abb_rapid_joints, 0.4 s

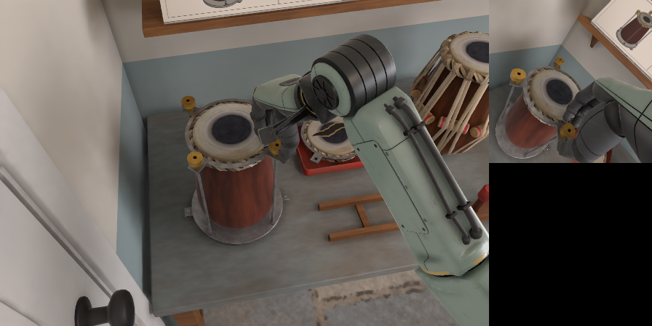R joints -39 4 122 -8 -90 10, 464 300 289, 0 -1 -100, 90 44 0, 31, tips 19 31 149, 30 81 150, 8 81 150, -13 49 79. Torso joints 760. Base. Camera 32 329 795, 61 4 -79, 2 -100 -3
MoveAbsJ [-39.0,3.8,121.9,-7.8,-89.6,10.1], vmax, fine, tool0;
g_MoveTo 30.8;
Set_thumb [19.3,31.1,148.7];
Set_index [30.5,81.0,150.0];
Set_middle [8.0,81.1,149.6];
Set_ring [-13.3,48.9,79.2];
Set_torso [760.0];
Set_base [0.0,0.0,0.0];

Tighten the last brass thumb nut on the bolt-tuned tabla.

MoveAbsJ [-32.6,4.2,121.1,7.5,-89.0,-9.9], vmax, fine, tool0;
g_MoveTo 30.7;
Set_thumb [18.8,30.9,148.8];
Set_index [30.4,81.0,150.0];
Set_middle [7.5,81.2,149.6];
Set_ring [-13.3,48.8,78.8];
Set_base [0.1,0.0,0.0];
